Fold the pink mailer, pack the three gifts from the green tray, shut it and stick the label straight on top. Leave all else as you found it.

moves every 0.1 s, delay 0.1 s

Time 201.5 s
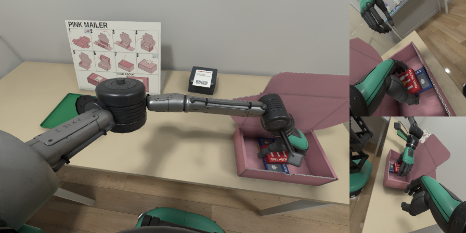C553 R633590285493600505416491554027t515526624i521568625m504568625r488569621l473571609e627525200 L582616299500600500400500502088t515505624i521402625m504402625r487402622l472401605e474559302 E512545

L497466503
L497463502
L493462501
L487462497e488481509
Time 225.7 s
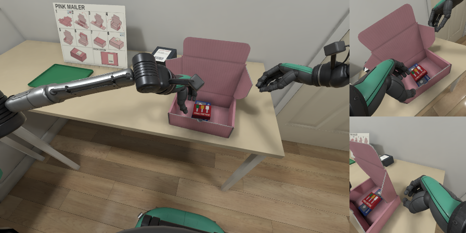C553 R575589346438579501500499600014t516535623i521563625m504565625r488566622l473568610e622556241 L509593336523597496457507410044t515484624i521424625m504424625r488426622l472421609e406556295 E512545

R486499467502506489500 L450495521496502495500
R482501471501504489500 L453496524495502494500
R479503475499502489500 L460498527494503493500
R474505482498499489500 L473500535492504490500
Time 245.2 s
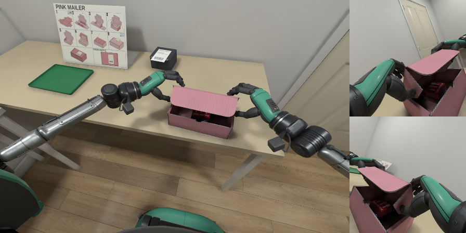C553 R549595336448563557484427566045t516516625i521577625m504576625r487577622l473579609e618574220 L501596352575563519450573453046t515484624i521424625m504423626r487422622l472421610e399578270 E512545

R501505499t500501499i500497500 L469481511495500502500t500516500i500484500m500487500r500487500l501490499e481476503
L472473510489499506500t500519500i500482500m500484501r500484500l500488497
Ri500496500 L484476502487499509500t500514500i499488500m500486500r500487500l500490497
L496479496486499511500i500493500r500491500l500492497
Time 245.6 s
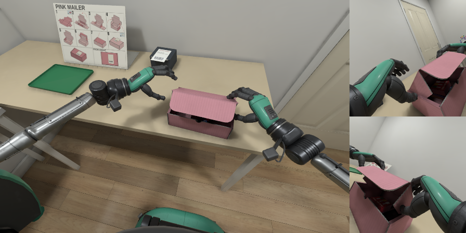C553 R549597335450560562482423561045t515517624i521578625m504576625r487577622l473579609e615577217 L493592354575564519450573453069t515495624i521411626m504412625r487412622l473411609e394572269 E512545

Rt500501500i500496500 L501481493485498512500l500495498
Ri500495500 L503482492485498512500i500499500
L503482492485498512500
Rt500501501 L504482493485498512500
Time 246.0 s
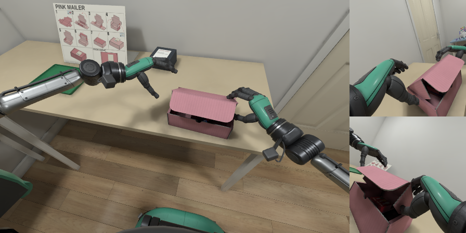C553 R549597335450560562482423561046t515516624i521578625m504576625r487577622l473579609e615577217 L491584352562578505441551438090t515506624i521401626m504401625r487400622l472401605e388553275 E512545

L505483493486497513500
L510488493489496514500
L516492493492494515500
Rt500502500 L521496493495493516500e518493524
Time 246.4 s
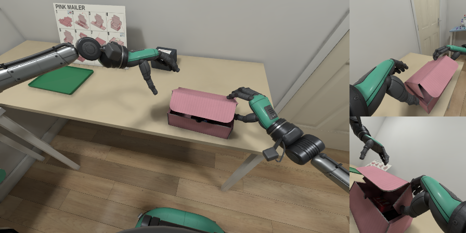C553 R549597335450560562482423561046t515516625i521577626m504576625r487577622l473579609e615577217 L492578348547588491436527428090t515506624i521401626m504401625r487400622l472401605e389546281 E512545

L524498493497492517500
L525500493499491518500
Ri499495499 L525500494499491517500
L525500494498492517500
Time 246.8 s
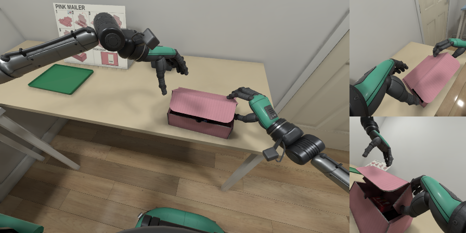C553 R549597335450560562482423561045t515516625i521577626m504576625r487577622l473579609e615577217 L501577345527596490440508420090t515506624i521401626m504401625r487400622l472401605e398544291 E512545

L525500494498492517500
Rt501502499 L526501493498492518500
L526503493499492517500
Ri500496500 L530514491499495511500
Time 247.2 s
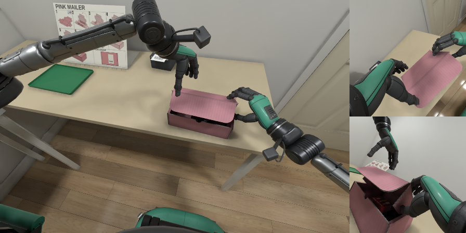C553 R549597335450560562482423561045t515516625i521576625m504576625r487577622l473579609e615577217 L510578342504599489450493414090t515506624i521401626m504401625r487400622l472401605e414542303 E512545

Rt501502500 L531525490500498505500e533505511
L521522493e519505505
L508509497
hold
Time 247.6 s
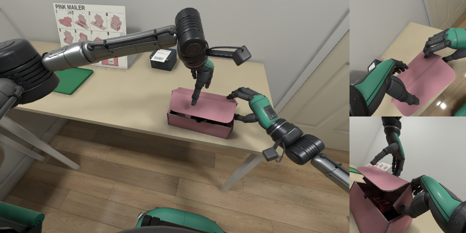C553 R549598335450560562482423561045t515517624i521577626m504576625r487577622l473579609e615577217 L521585339494599488455487411090t515506624i521401626m504401625r487400622l472401605e428542309 E512545

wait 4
L500499500
hold
L500499500
hold
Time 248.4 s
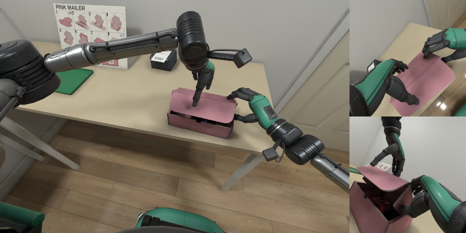C553 R549598335450560562482423561044t515517624i521577626m504576625r487577622l473579609e615577217 L521585339495599489455487411090t515506624i521401626m504401625r487400622l472401605e428542309 E512545

hold
L499509499
L499518498500499499500t500497500i500502500m500503500r500502500l500502501
Ri500496499 L500517499502499499500t500495500i500508500m500505500r500507500l500504502
Rt500501501 L501509501504500498500t500495500i500504500m500505500r500509500
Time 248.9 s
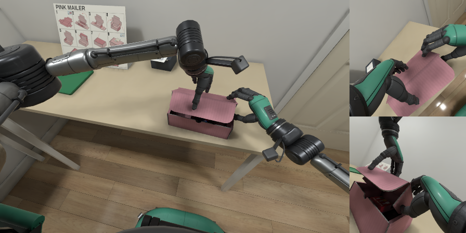C553 R549598335450560562482423561044t515517624i521577626m504576625r487577622l473579609e615577217 L521590339495599489456488411087t515504624i521403626m504403625r487401622l472402606e428544308 E512545

L501504502506500497500t500495500i500503500m500505500r500504500l500504502
L500504502506500496500t500498500i500499499m500501500r500504500l500505502
L501504502506500497500t500491501i500503500m500501500r500503500
L501504501506500497500t500492501
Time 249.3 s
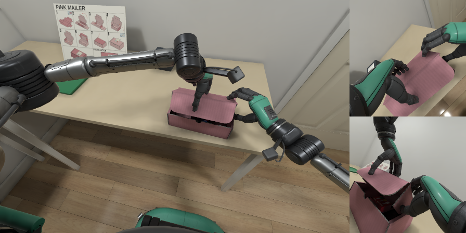C553 R549598336450560562482423561044t515517625i521577625m504576625r487577622l473579609e615577217 L522592340499600496455497411080t515502624i521407625m504407625r487409622l472408608e426546308 E512545

Rt500501499 L501503502507500497500t500490501i500504500m500502500r500503500l500503501
L501503502507500496500i500503500m500503500r500503500
L501503502506500496500t501494500i500503500l500502500
Ri500497500 L502503501506500497500t501493500i500502500m500503500r500502500l500502500
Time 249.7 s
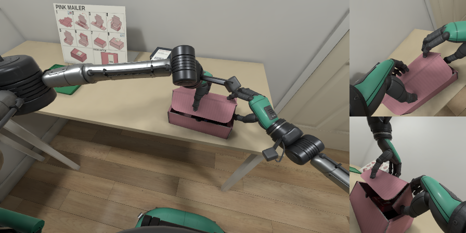C553 R549598336450561562482423561045t515516624i521576625m504576625r487577622l473579609e615577217 L522593341504600506455507411071t514496625i521411625m504410625r487413622l472411609e424548306 E512545

L501503501507500497500i500502500r500503500l500502500
Rt501502500 L501503502507500496500t502493500i500503500m500503500r500503500l500503500
L501503502507500496500t502493500i500503500m500503500r500503500
Ri500498500 L501503502506500497500t502493500i500503500m500503500r500503500l500502500
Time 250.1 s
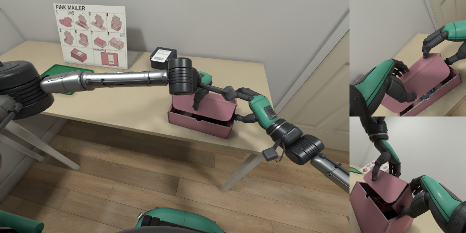C553 R549598336450560562482423561045t514516624i521576625m504576625r487577622l473579609e615577217 L523594342508599515456517412064t513493624i521415625m504413625r487416622l473415609e422550305 E512545

Rt502502500 Lt502493500i500503500m500503500r500503500l500503500e499500500
Lt502493500i500503500m500503500r500503500l500503500
Ri500499501 Lt502493500i500503500m500503500r500503500l500503500
Ri500499500 Lt502493500i500504500m500503500r500503500l500503500
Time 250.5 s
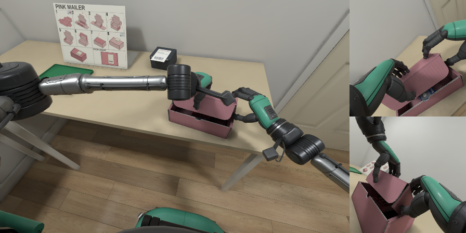C553 R549598335450560562482423561045t515516624i521576625m504576625r487577622l473579609e615577217 L523594342510598519456521413058t513490624i521417625m504416625r487420622l473418609e421550305 E512545

Ri500499500 Lm500503500r500503500
L501501500501499499500t502493500i500504500l500502500
Ri500499500 L501503499502500499500t502493500i500505500m500502500r500502500
R501499500t501502500 L500506497503501498500t502492500m500502500l500501500
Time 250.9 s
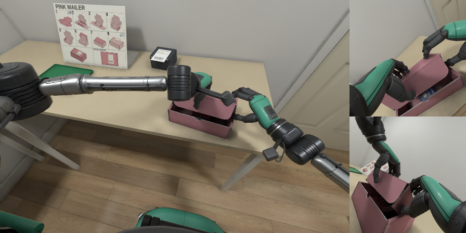C553 R549598335450560562482423561045t515516624i521576626m504576625r487577622l473579609e615577217 L523594342511597520457523413055t513488624i521419626m504419625r487423622l473421609e421550305 E512545

R507495497499500500500 L500508497503501498500r500502500l500501500
R515491494497500501500i500501500 L500509497503500498500m500502500
R520489492495501501500t501502500 L500510497503501499500t502495500l500501500
R521489492495501502500 L501510497503501499500t502497500i500502500m500501500
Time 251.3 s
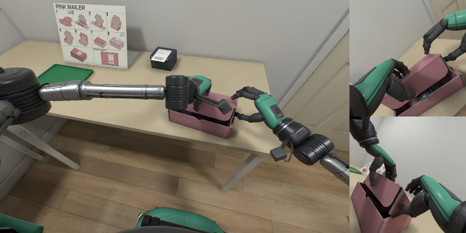C553 R553595334450562560483424563043t516518624i521576626m504576625r487577622l473579609e618574216 L523597341513596525456528414053t513488625i521419626m504419625r487424622l473422609e420552304 E512545

R521489492495501502500t499499500 L500510497502501499500t500499500i500501500
R520489492495501501500t499503500i500496500m500498500r500497500l500496500 L500510497t499500500i500499500m500499500r500499500l500499500
R515490492491503500500t499505500i500494500m500496500r500495500l500494500 L499508498495500502500t499500500i500498500m500499500r500498500l500498500
R509492492486506499500i500494500m500496500r500495500l500494500 L500505498489500505500t499500500i500498500m500498500r500497500l500497500
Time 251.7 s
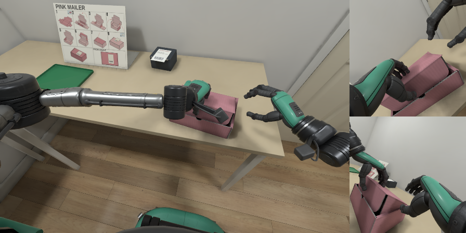C553 R562591330450565557486429569040t515519624i521574626m504575625r487576622l473577609e623563212 L523600340515595527456531416058t514491625i521419626m504418625r487424622l472422609e419555302 E512545

R507494493484508498500t500504500i500494500m500496500r500495500l500494500 L500503499486500507500t499500500i500497500m500498500r500497500l500497500
R506495492483508497500t500504500i500494500m500496500r500495500l500495500e504488495 L500503498486500508500t499502500i500495500m500496500r500496500l500496500e511489508
R506494492484508497500t500504500i500494500m500496501r500495500l500495500e506483500 L499504498486500508500t500502500
R506493492484508497500t500504500i500494500m500496501r500495500l500495500e506482503 L499503498487500507500t500503500i500495500m501495501r500495500l500495500
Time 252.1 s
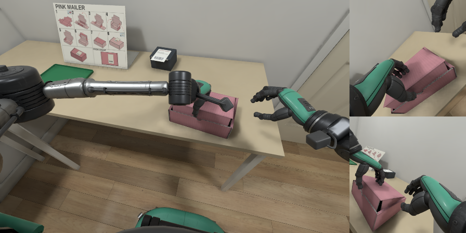C553 R564589326457578545492447584028t515525625i521566626m504570625r487569622l472570609e625558209 L522601339506599510454512412063t513492625i521414626m503415624r487420622l472418609e422552304 E512545

R506494493483508497500t500505500i500494500m500495500r500495500l500495500 L500503498487500507500t501504500m501494501r500490500l500492499
R506493493484508497500t500505500i500494500m500494500r500495500l500495500 L500504499488500506500m501495501
R507494494485505496500t500505500i500493500m500494500r500495500l500495500 L501505500489500506500t501502500m500496501
R507495496486501495500t500505500i500493500m500494500r500495500l500495500 L500506500490500506500
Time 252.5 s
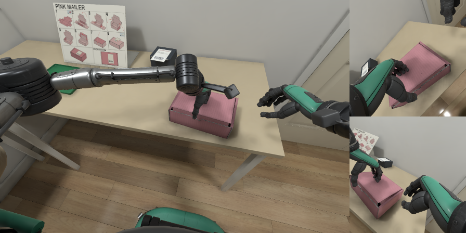C553 R567587322465589530500468595016t515530625i521559626m504564626r487563622l472563609e627552211 L522602337498600493454493411071t514496625i521411626m504410625r487410622l472410609e426549307 E512545

R506496501487495493500t500505500i500493500m500494500r500495500l500495500 L501506500490500506500t501500500l500499500
R504496503489490492500t500505500m500494500r500495500l500495500 L499503500490500505500
R503495505490487492500t500505500i500496499m500494500r500495500l500495500 L495489499493500503500m500501500
R503495505490486492500t500505499i500498499m500494499r500494500l500495500 L489475498
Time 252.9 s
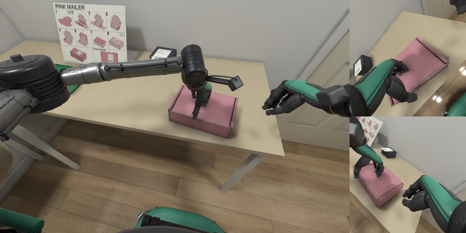C553 R570586321473596512490485598003t515536625i521552626m504556626r487556622l472557609e627554217 L521603337490597480456477413072t515496625i521411626m504407626r487410622l472408608e430549308 E512545

R502495505490486491500t500505500m500495500 L486464499m500503500e486482499
R502495503491487492500t500503499i500498499m500499499 L486464499
R501497502494492495500t501513495i500492497m501497498 L492477499
R501500501498497498500t503524489i499486494m501494496 L497492499
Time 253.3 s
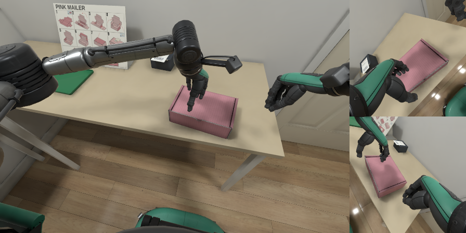C553 R571584322483598495470500595000t515540624i521551625m504551625r487551622l472553609e624559228 L516590336490597479456476413071t515496625i521411626m504410626r487410622l472408608e427543308 E512545

Rt502516493i499490496m500496498
Rt501505498i498495498m500499500
R500499499500500500500t500499500i499498499m500501501
hold
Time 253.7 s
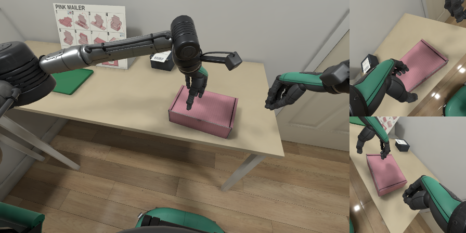C553 R572584322484599494469501595000t515543623i521551626m504550624r487551622l472553609e624559230 L516589336490597479456476414071t515496625i521411626m504410626r487410622l472408608e426543308 E512545

Li500499500
Lt500504500i501495501m500498500r500507499l500501500
Lt500510500i502493501m501492500r501529490l502519502
Lt500514499i503487499m502487500r502547467l506544490
Lt500512498i502491499m502487500r502540452l507550464
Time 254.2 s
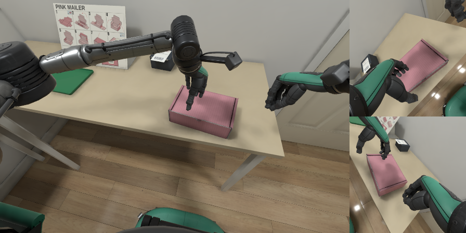C553 R572584322484599494469501595000t514541623i522551625m504550625r487551622l472553609e624559230 L516589336490597478456476414079t515501625i522405626m504407626r488421620l473414610e426543308 E512545

Li501493498m501491499r502517460l504529452
Lr501503478l501507464
Ll500499487
Lr500501497
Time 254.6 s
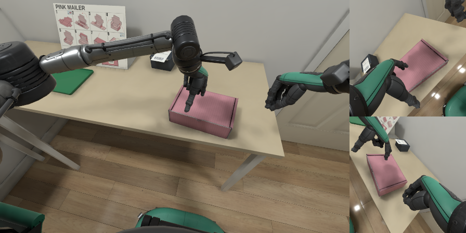C553 R572584322484599494469501595000t514541623i522551625m504550625r487551622l472553609e624559230 L516589336490597479456476414096t515512623i524395624m506394625r490459570l479462564e426543308 E512545

Lr500500498l500500498
Ll500499497
R510501497501499499500 L499499500t500494501i500509501m500506500l500499498
R528505492503497497500 L498498500t500489501i500515501m500512500
R544508487504496496500t501503500i499497499 L498498501t501487501i500514500m500513500
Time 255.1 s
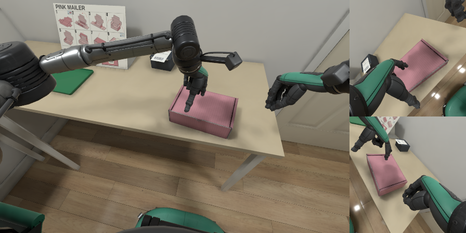C553 R573584322485599494469501595000t514541623i522551625m504550625r487551622l472553609e624559229 L516589336490597478456476414096t514512623i524397625m506395625r490460566l479461560e426543308 E512545

R550509484505496495500 L498498501t501489501i500512500m500513500
R549508484505496495500 L497498501i500512500m500512500
R547509485505495495500 L496498501i500513500m500512500
R547509486505495496500 L496498501t500498498i500512500m500512500
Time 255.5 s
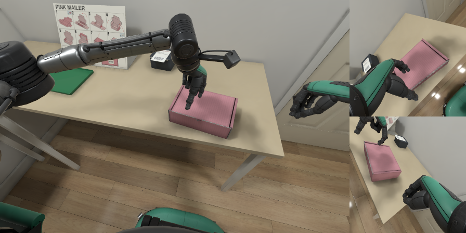C553 R591588317491600500464496593000t515542624i521551626m504551625r487551622l472553609e629545214 L515589337490597479456476414068t515496626i524416625m506412625r490460566l479461560e425542308 E512545

R549509486505495496500 L497498501t500492499i500511500m500512500
R540506488504497496500 Lt500489500i500505500m500511500
R521503493i500497499 Lt500488500i500503500m500505500
R505500498 L500500500t500488500m500504500
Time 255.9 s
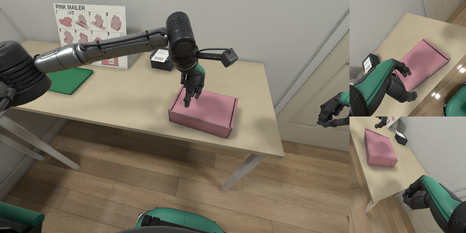C553 R609591312495600506458492590000t515542624i521551626m504551625r487551622l472553609e629525207 L514588337490597478456476414049t515492624i524429625m506425625r490460566l479461560e424542307 E512545

Lt500497500m501500500
Ri499497499 Lt500494499i500505499m500505499r500500499l500500499
Lt500498500i500501500m500501500r500500499l501500500
Lm500499500r500500501
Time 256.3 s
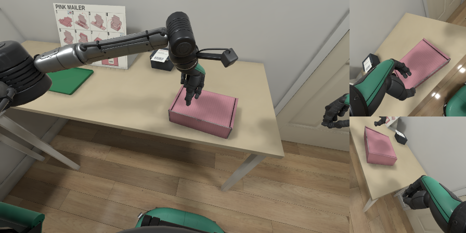C553 R612591311496600507458492590000t515542624i522551626m504551625r487551622l472553609e629524207 L514588337490597478456476414035t515480624i524431625m506431625r490460566l478461560e424542307 E512545

R500499499 Lt500491499i500503500m500503500r500500499l500500499
Lt499498500i500499500m500499500r500500501l500499500
Lt500496500i500501500m500502500r500500499l500499500
Lt500502500i500497500m500498500r500500501l500500501
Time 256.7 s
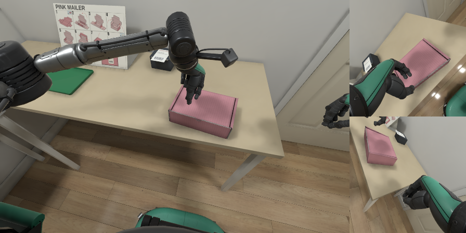C553 R612591311496600507458492590000t515542624i521552626m504551625r487551622l472553609e629524207 L514588337490597478456476414027t515474624i524433625m506432625r490460566l479461559e424542307 E512545

Rt500502499 Lt500501500
B500501500
B501508498
Rt501502499 B503520493
B506535488
B508548485
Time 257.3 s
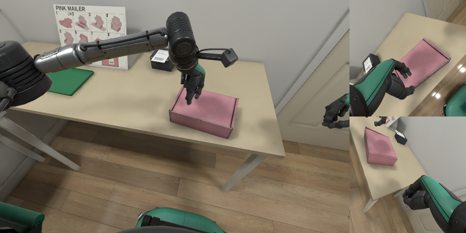C553 R611591311496600507458491590000t514542624i521551626m504551625r487551622l472553609e627524207 L513588337489597479456476414029t515475624i524431625m506431625r490460566l478461560e422542308 E512545

B510557483
B510562481
B511563480
B510559480
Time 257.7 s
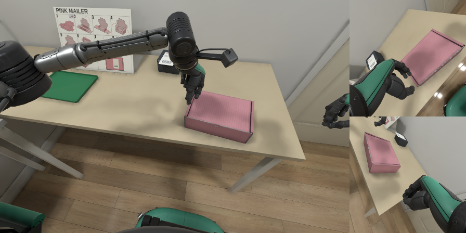C553 R612591311496600507458492590000t514541624i521551626m504551625r487551622l472553609e629524207 L514588337490597479456476414029t515475624i524431625m506431625r490460566l478461560e425542307 E512545

B509552483
B507541487
B505528491
B502513495
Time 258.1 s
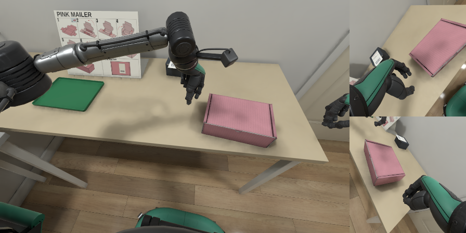C553 R612590311497600507458492590000t514541624i521551626m504551625r487551622l472553609e630524206 L514588337490597478456476414029t515475624i524431625m506431625r490460566l478461560e425542307 E512545

Rt501503500
hold
hold
Rt501503499
